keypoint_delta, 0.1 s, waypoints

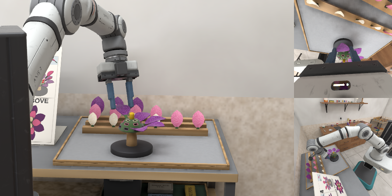R -67 345 1356, 14 92 -35, 93 -1 36, 42. Camera 464, 0 23 97, 100 -1 0

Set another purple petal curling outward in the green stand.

R501502495506500504497500500
